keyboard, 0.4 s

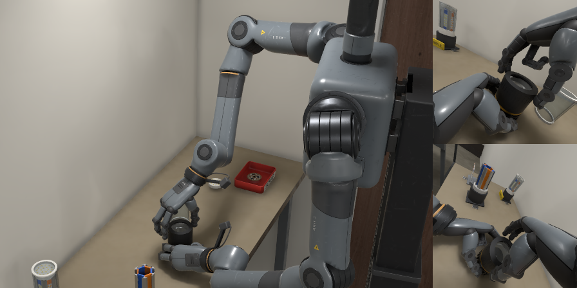R -73 1105 1461, 1 100 -1, -86 0 -50, 77, tips 17 0 124, 28 93 125, 6 94 125, -13 40 66. L -67 1175 1458, -16 51 85, 98 0 18, 60, tips 17 -9 123, 27 -86 125, 6 -86 125, -14 -43 56. Camera 1198, 1 50 87, 100 -3 0

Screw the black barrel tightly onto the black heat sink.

R> d1 r1 w2 q47 j1 x1 L> x15
